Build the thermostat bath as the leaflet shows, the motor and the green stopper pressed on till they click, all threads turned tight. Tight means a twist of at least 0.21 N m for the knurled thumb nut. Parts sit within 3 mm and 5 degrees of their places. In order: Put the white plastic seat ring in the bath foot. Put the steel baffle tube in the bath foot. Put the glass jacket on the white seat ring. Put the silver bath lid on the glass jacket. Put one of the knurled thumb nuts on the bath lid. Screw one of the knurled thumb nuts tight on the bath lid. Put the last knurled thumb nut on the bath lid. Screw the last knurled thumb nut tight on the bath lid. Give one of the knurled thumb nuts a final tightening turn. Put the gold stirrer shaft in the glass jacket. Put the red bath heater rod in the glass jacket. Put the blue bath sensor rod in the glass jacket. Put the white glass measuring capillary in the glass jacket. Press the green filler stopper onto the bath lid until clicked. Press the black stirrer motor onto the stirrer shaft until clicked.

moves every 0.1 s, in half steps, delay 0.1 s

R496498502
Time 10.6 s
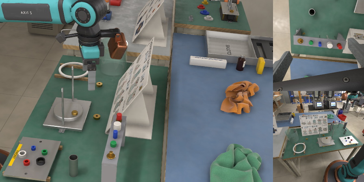C533 R478672528500600500475500597110

R497502519
R496510546501502497500
R497530576501504493500
R496552594502504490460
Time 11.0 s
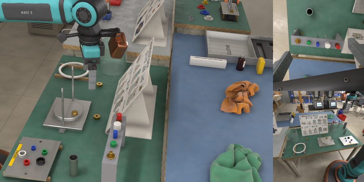C533 R478674533500600500476500597110

R497572602501504488460
R497582602503506488460
R497586600503506488465
R499588599505508487500
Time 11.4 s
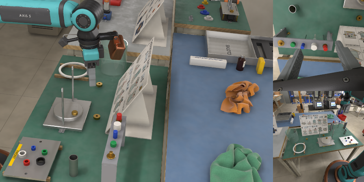C533 R479688552508600501480501598047

R500590597504508485500
R500590597504508485500
R498592593504506485500
R498594593504506485500
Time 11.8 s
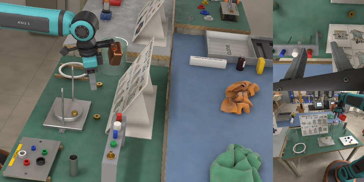C533 R479702567515599502484501599047

R499596590503508483500
R500598588503508483500
R499600586504508485500
R499602581504506485500
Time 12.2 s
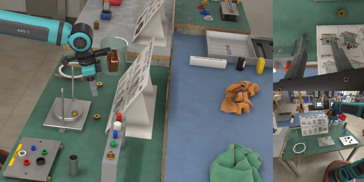C533 R480720583524597502488501599047

R500604579502506486500
R499606575502506486500
R498610569503506488500
R498610560503506488500
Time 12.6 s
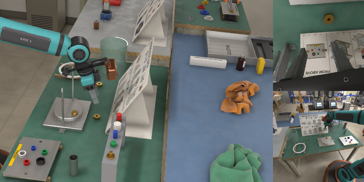C533 R480741598533594502493501600047

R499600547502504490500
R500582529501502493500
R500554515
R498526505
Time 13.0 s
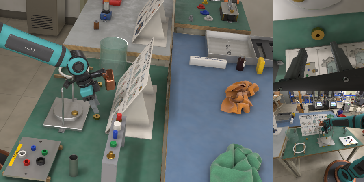C533 R481756604537593501495500600047

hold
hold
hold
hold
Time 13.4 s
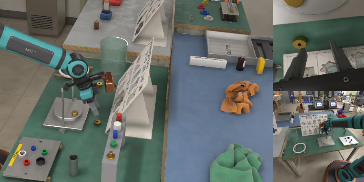C533 R480758605537593502495500600047

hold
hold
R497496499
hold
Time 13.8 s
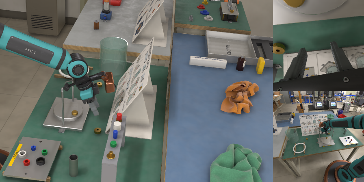C533 R480758605537593502495500600047

hold
hold
R500468496499496498500
R500438491501490497500
R503402481501482497500
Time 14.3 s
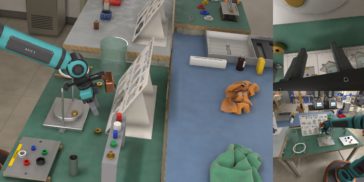C533 R480755604538593502494500600047

R503386472501476497500
R508382459500472496500
R509392446502470495500
R512434424502468495500
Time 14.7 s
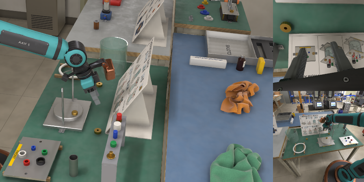C533 R481738600539592507481500598047

R514484413502466495500
R513544422501466493500
R510586439502466495500
R504610461502470495500
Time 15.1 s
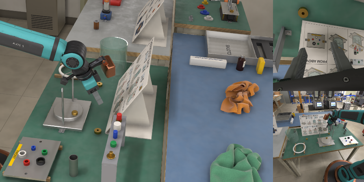C533 R484735585539590518459500591047

R503614472500474496500
R500596485500480496500
R498572490501486497500
R498542495
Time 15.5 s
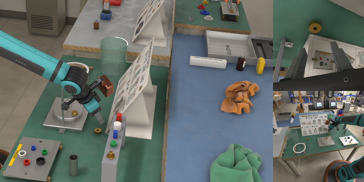C533 R484752581538589524447500585047

R498516496500498500500
hold
R498498501
hold
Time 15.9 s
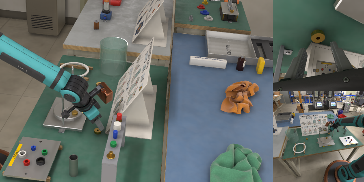C533 R484758580538589526444500583047

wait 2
R496516502
R497536503
R497546503
R498542501
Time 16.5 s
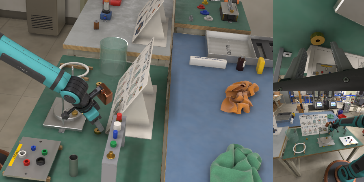C533 R484760581538589526444500583047

R497526499
hold
R498502501
R498498501500500500470
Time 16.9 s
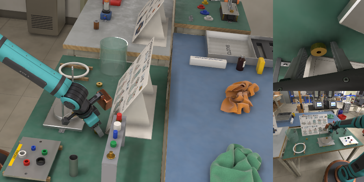C533 R484766581538589526444500583047

hold
hold
hold
hold
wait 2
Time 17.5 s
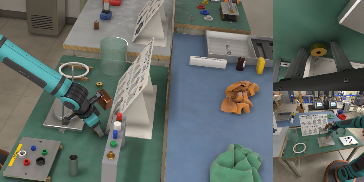C533 R484766581538589526444500583043

hold
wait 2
R491488491500506500500
R486476478500516500500
R477470464500526500500
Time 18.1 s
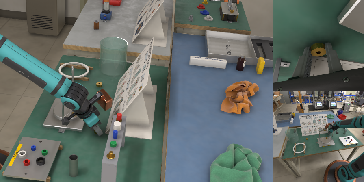C533 R483766580538589525446500584027

R472472458499534498500
R471480454497540499500
R470484452497544499500
R470488452498544501500
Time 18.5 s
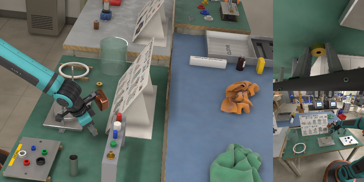C533 R479762573543589516464500593027

R470490452500544500500
R470492452500544500500
R469496450500542500500
R467500451498542501500
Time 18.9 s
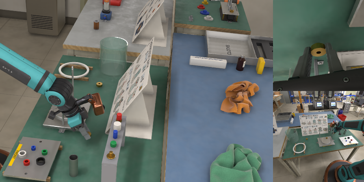C533 R474760564545589505491499600027

R466504449498540501500
R470508457497534499500
R476514465499524498500
R487518480500514500500
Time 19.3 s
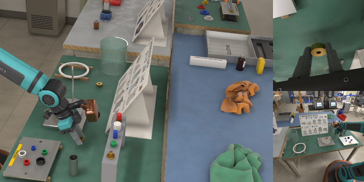C533 R468761556545589494514500599027

R493520490
R497520497
R497518499
R498512501
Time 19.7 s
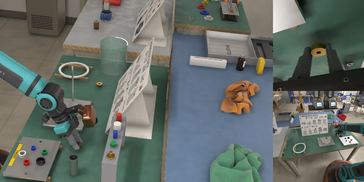C533 R467765554545589492518500598027

hold
hold
R498498501500500500514
hold
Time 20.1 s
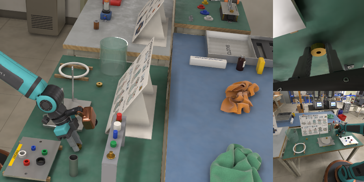C533 R467766554545589492518500598027

hold
hold
R499496498
R499482498
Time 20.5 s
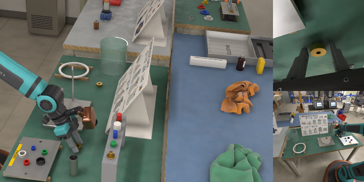C533 R467766554545589492518500598041

R498462501
R496438511500496500500
R492418521499490503488
R489400534500484504500
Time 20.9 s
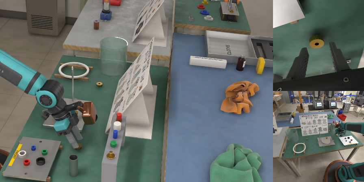C533 R467758556544589493516500599033

R485386544501482506500
R483384556501478508500
R481384565501476508500
R479392575500474509500
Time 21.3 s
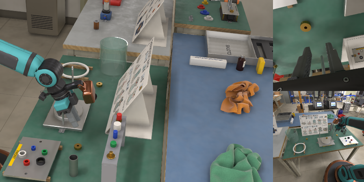C533 R464740563541591497505500600029

R474398584500474509500
R472410594500472511500
R469418602500470511500
R468430611500468511500
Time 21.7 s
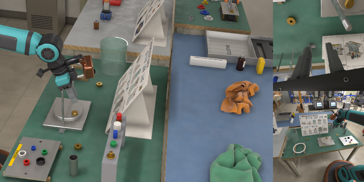C533 R461723578536593503489501599029

R465442617500468511500
R463456622499468512500
R462468625499468512500
R461480627499466512500
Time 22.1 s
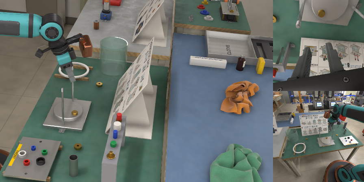C533 R454713602528596508468501595029

R461488629499466512500
R461498629496466511500
R461506629496466511500
R461516627496466511500
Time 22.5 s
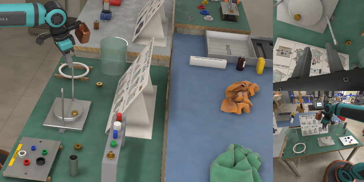C533 R449711621521597510451501587029

R461522627496466511500
R461528627496466511500
R462534625495466509500
R463540622493468510500
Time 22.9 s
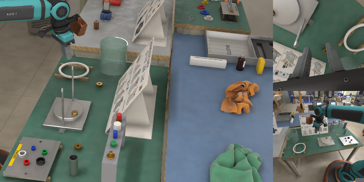C533 R442716646512599510433501574029

R463544622493468508500
R464548619493470508500
R463552617494470507500
R464556615494472507500
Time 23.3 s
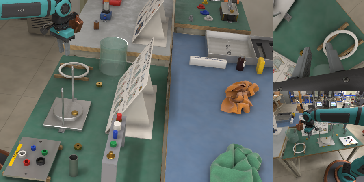C533 R438723665507600507421501562029

R466562614494472507500
R468566611494474507500
R469570608495476504500
R469574602495478504500
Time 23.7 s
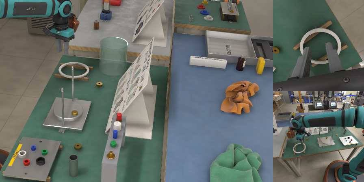C533 R432735687502600503411501546029

R470574595495480504500
R477564576497484503500
R483550556498488501500
R489528529
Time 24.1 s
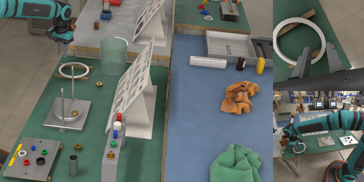C533 R428746701500600500407500537029

R494512511
hold
hold
R499522498501500502500
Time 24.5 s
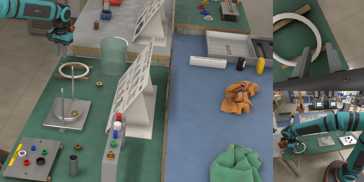C533 R427749703501600500406501535029

R499544498
R499560498
R497560499
R497552499
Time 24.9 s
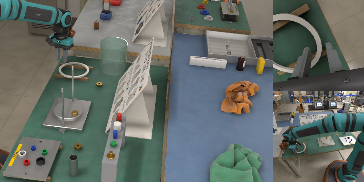C533 R427757704500600500406500535029

R499542498
R499526498
hold
hold
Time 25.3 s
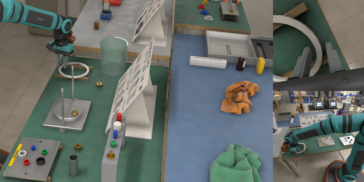C533 R427764704500600500406500535029

R498498496500500500471
hold
hold
hold
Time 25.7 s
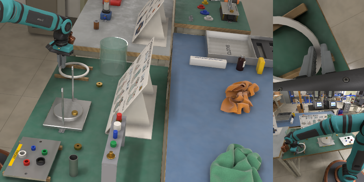C533 R427764703500600500406500535011

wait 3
R496478491
R489460481500498500500
R475446450500496500500
R460446421500494500500
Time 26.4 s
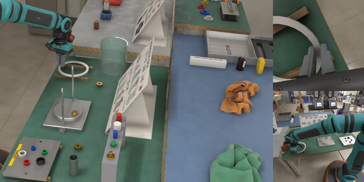C533 R426759700499600500406500534010

R451452395500494500500
R448458383500492500500
R450466378500492500500
R452470374500490500500
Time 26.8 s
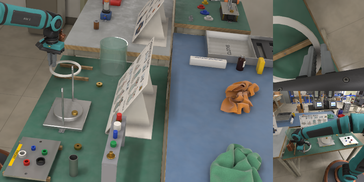C533 R417752681499600501405499530010

R456474373500490500500
R460476371498490501500
R465480369498490501500
R473482367497490499500
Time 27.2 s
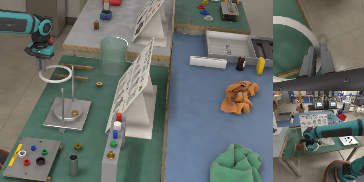C533 R410748662499600501403499525010

R481486366499490498500
R492488365499490498500
R507494365497490499500
R523500369497490499500
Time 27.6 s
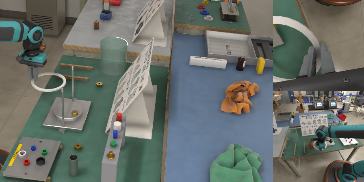C533 R407746636499600501402499518010

R546506383497490499500
R565512396497492499500
R586518418497492499500
R601522437497494499500
